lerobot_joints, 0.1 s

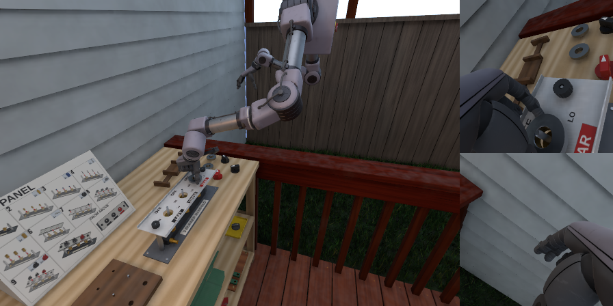R joints -13 21 129 14 -78 13, 399 -330 286, 0 0 -100, 100 0 0, 96, tips 15 -12 123, 26 105 124, 5 106 125, -16 106 122, -40 102 103. L joints -12 47 84 82 -51 -61, 365 495 127, 0 0 -100, -77 64 0, 35, tips 15 -9 125, 23 -74 126, 5 -45 63, -12 -43 55, -28 -40 51. Torso joints 692. Base. Camera -87 1185 686, 33 -80 -49, -93 -36 -4
{"right_j1.pos": -13.2, "right_j2.pos": 21.0, "right_j3.pos": 129.3, "right_j4.pos": 13.8, "right_j5.pos": -77.8, "right_j6.pos": 13.3, "right_grip.pos": 100, "right_thumb_x.pos": 15.0, "right_thumb_y.pos": -12.1, "right_thumb_z.pos": 123.1, "right_index_x.pos": 25.9, "right_index_y.pos": 105.4, "right_index_z.pos": 124.4, "right_middle_x.pos": 5.0, "right_middle_y.pos": 106.3, "right_middle_z.pos": 125.3, "right_ring_x.pos": -16.1, "right_ring_y.pos": 106.2, "right_ring_z.pos": 121.7, "right_little_x.pos": -39.7, "right_little_y.pos": 102.0, "right_little_z.pos": 103.2, "left_j1.pos": -12.1, "left_j2.pos": 47.4, "left_j3.pos": 83.9, "left_j4.pos": 81.7, "left_j5.pos": -50.8, "left_j6.pos": -60.8, "left_grip.pos": 36, "left_thumb_x.pos": 14.6, "left_thumb_y.pos": -9.5, "left_thumb_z.pos": 124.6, "left_index_x.pos": 22.9, "left_index_y.pos": -73.9, "left_index_z.pos": 125.8, "left_middle_x.pos": 5.0, "left_middle_y.pos": -44.8, "left_middle_z.pos": 62.9, "left_ring_x.pos": -11.8, "left_ring_y.pos": -43.2, "left_ring_z.pos": 55.5, "left_little_x.pos": -27.8, "left_little_y.pos": -40.3, "left_little_z.pos": 51.1, "t1.pos": 692.2, "forward.pos": 0.0, "left.pos": 0.0, "turn_left.pos": 0.0}

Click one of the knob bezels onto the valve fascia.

{"right_j1.pos": -13.2, "right_j2.pos": 21.0, "right_j3.pos": 129.3, "right_j4.pos": 13.8, "right_j5.pos": -77.8, "right_j6.pos": 13.3, "right_grip.pos": 100, "right_thumb_x.pos": 15.0, "right_thumb_y.pos": -12.0, "right_thumb_z.pos": 123.1, "right_index_x.pos": 25.9, "right_index_y.pos": 105.4, "right_index_z.pos": 124.4, "right_middle_x.pos": 5.0, "right_middle_y.pos": 106.3, "right_middle_z.pos": 125.3, "right_ring_x.pos": -16.1, "right_ring_y.pos": 106.2, "right_ring_z.pos": 121.8, "right_little_x.pos": -39.7, "right_little_y.pos": 102.0, "right_little_z.pos": 103.2, "left_j1.pos": -12.2, "left_j2.pos": 47.5, "left_j3.pos": 84.1, "left_j4.pos": 81.7, "left_j5.pos": -50.7, "left_j6.pos": -60.6, "left_grip.pos": 37, "left_thumb_x.pos": 14.7, "left_thumb_y.pos": -8.5, "left_thumb_z.pos": 124.6, "left_index_x.pos": 22.9, "left_index_y.pos": -73.9, "left_index_z.pos": 124.7, "left_middle_x.pos": 5.0, "left_middle_y.pos": -44.9, "left_middle_z.pos": 62.9, "left_ring_x.pos": -11.6, "left_ring_y.pos": -43.3, "left_ring_z.pos": 55.5, "left_little_x.pos": -27.6, "left_little_y.pos": -40.4, "left_little_z.pos": 51.2, "t1.pos": 692.2, "forward.pos": 0.0, "left.pos": 0.2, "turn_left.pos": 0.0}
